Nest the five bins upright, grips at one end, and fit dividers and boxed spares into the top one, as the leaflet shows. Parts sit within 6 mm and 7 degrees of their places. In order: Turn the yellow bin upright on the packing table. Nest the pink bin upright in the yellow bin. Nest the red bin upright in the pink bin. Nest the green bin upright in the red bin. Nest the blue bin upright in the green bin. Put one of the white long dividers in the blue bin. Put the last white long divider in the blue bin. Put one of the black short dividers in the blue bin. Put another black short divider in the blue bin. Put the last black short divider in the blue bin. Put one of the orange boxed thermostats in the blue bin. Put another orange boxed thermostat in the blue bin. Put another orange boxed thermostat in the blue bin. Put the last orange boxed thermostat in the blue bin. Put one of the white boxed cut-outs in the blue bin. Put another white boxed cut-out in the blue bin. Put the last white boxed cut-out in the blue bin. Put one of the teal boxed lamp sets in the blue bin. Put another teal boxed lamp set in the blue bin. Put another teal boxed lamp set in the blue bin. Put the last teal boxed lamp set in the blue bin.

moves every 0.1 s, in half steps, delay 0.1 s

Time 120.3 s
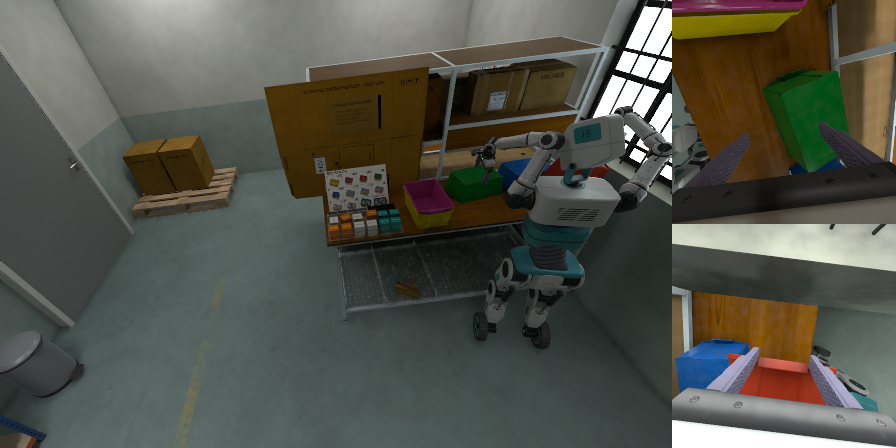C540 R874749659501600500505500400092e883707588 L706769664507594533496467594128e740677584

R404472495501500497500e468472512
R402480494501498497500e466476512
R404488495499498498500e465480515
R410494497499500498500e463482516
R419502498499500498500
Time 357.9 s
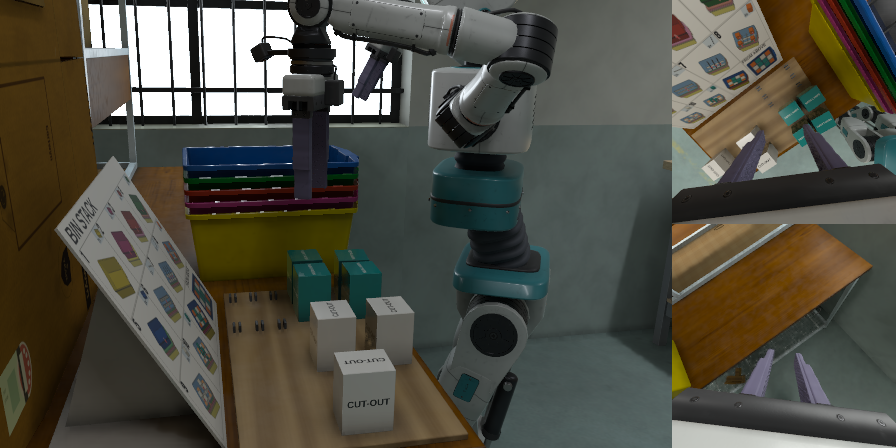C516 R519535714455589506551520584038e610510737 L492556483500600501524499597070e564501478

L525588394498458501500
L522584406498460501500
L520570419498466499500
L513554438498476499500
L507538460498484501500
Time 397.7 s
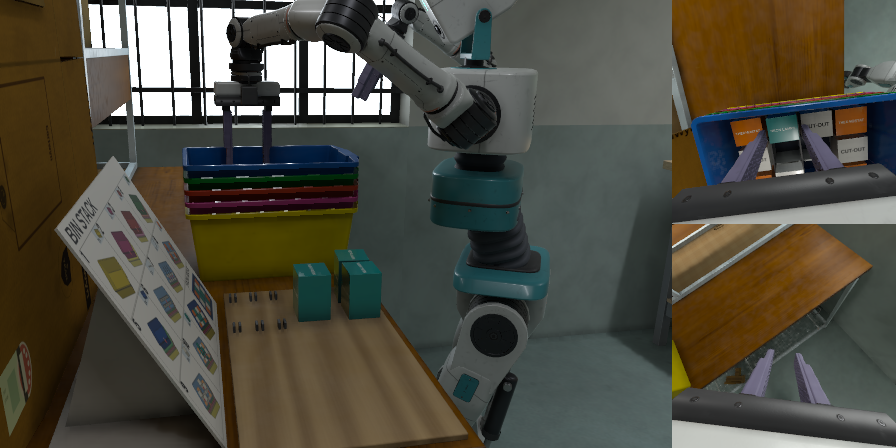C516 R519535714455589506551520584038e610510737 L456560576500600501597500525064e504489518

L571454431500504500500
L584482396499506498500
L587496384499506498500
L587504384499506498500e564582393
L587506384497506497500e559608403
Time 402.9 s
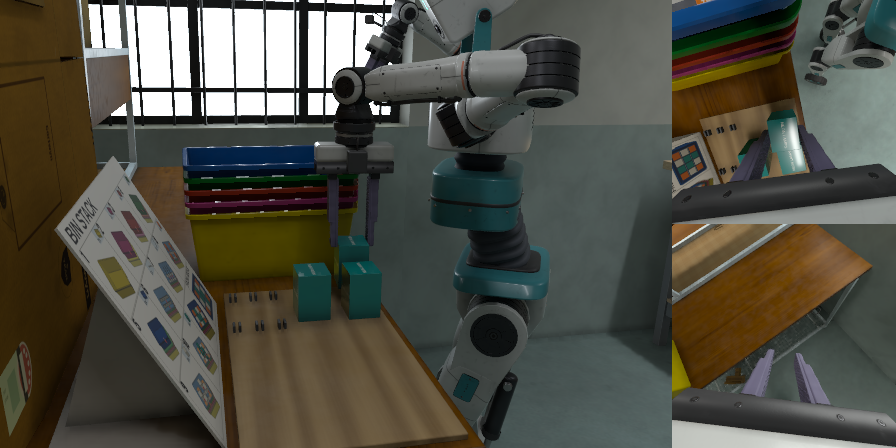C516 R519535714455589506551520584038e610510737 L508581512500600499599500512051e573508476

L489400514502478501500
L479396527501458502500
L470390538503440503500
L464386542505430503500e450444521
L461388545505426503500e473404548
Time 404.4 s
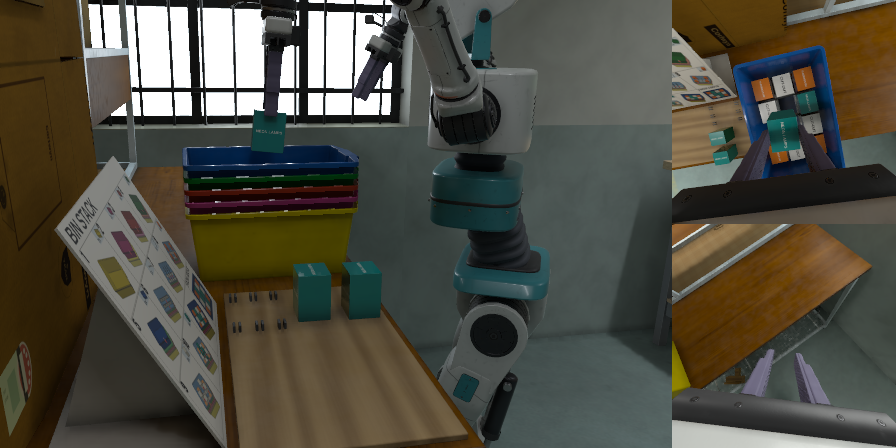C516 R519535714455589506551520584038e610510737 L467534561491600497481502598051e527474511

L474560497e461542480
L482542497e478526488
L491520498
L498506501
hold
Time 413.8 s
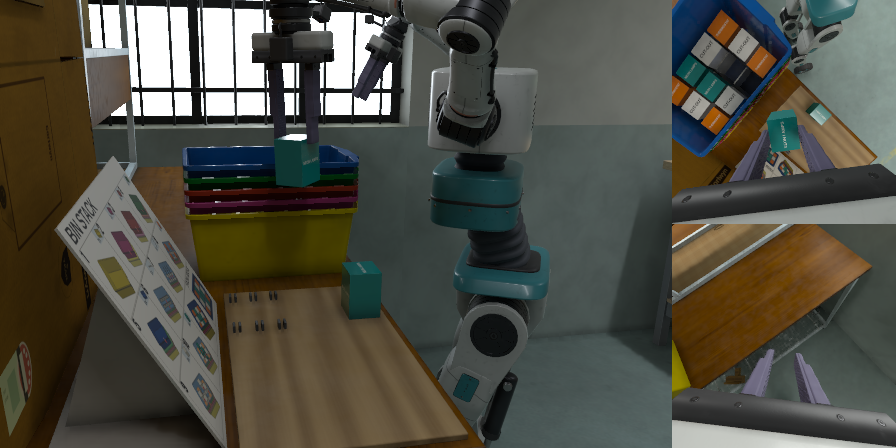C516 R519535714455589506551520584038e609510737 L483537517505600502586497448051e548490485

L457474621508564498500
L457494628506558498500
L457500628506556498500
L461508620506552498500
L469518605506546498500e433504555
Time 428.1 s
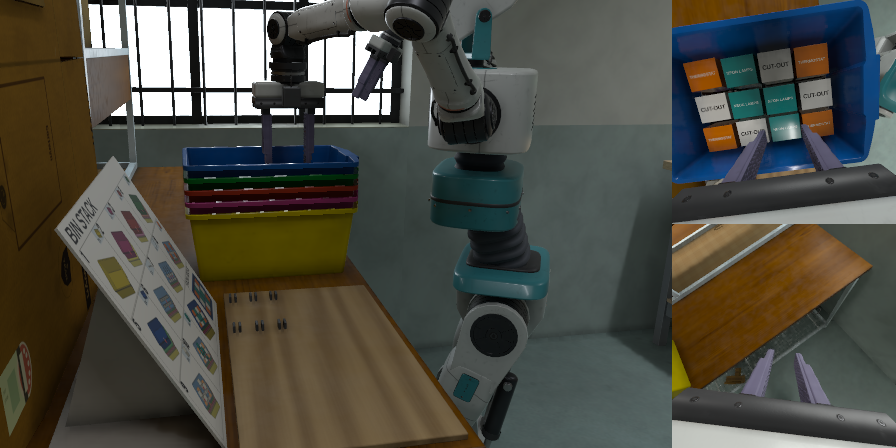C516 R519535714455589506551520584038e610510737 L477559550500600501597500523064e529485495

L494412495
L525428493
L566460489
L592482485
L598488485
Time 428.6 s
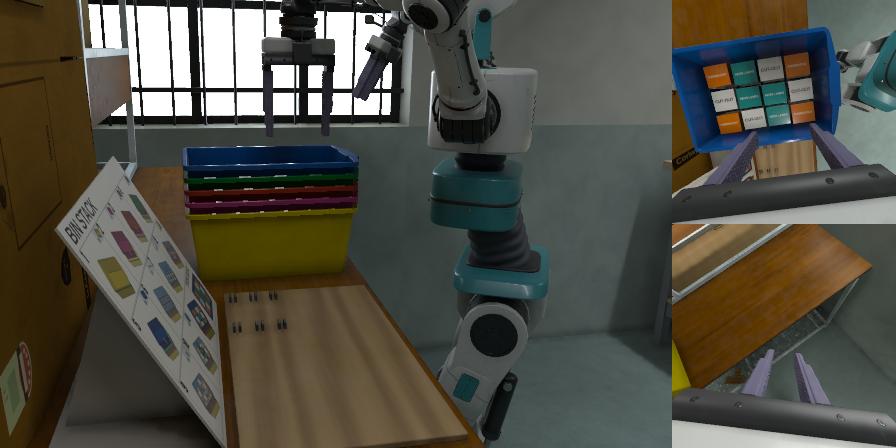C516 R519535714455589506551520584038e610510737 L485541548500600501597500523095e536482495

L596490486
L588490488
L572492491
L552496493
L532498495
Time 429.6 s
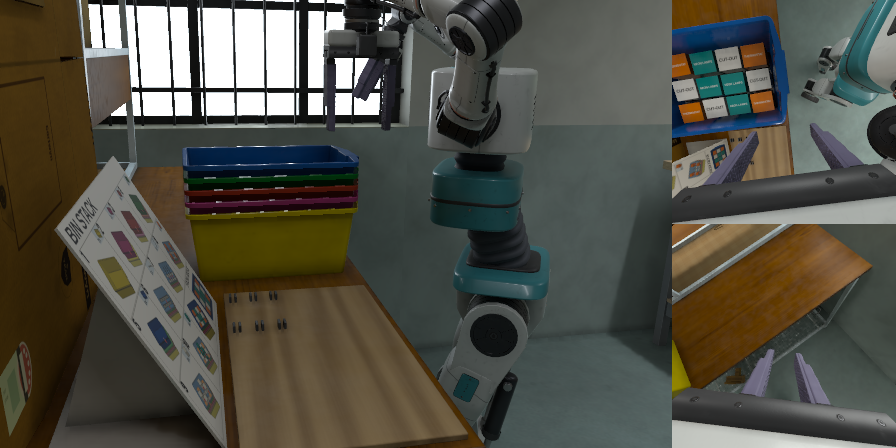C516 R519535714455589506551520584038e610510737 L511537544500600501597500523095e551491483

hold
hold
hold
hold
hold
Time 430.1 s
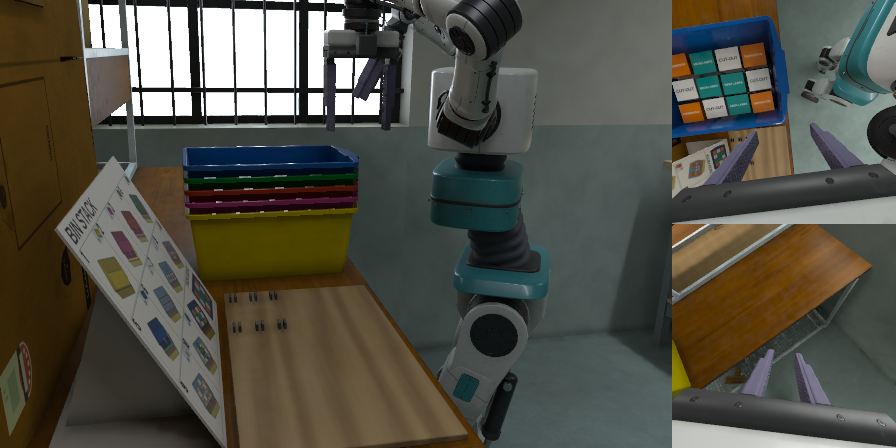C516 R519535714455589506551520584038e610510737 L511537544500600501597500523095e551491483

hold
hold
hold
hold
hold
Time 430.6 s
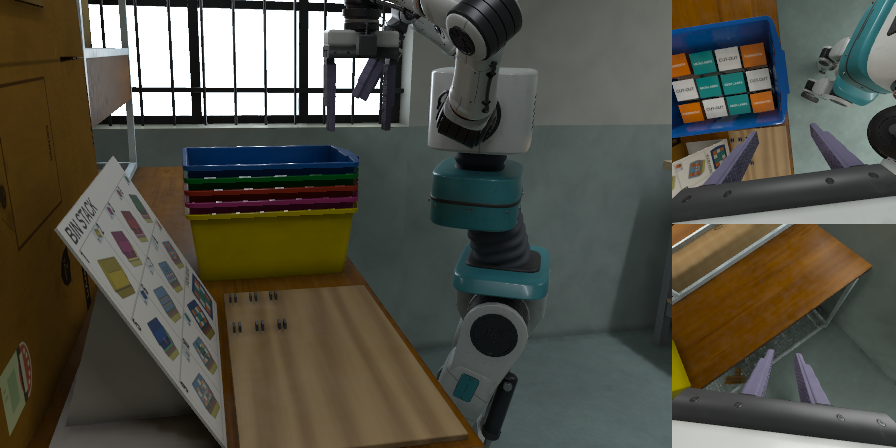C516 R519535714455589506551520584038e610510737 L511537544500600501597500523095e551491483

done
